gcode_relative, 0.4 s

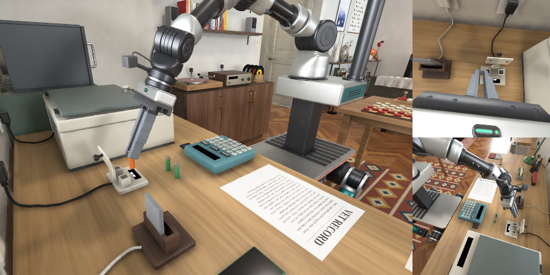R 775 -12 113, 44 -4 -90, -8 -100 0, 13. Camera 940 474 358, -58 -72 -39, -78 62 2

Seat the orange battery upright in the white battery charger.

G91 G1 X9.2 Y-12.6 Z-23.4 A0.0 B0.5 C-0.7 S0.0
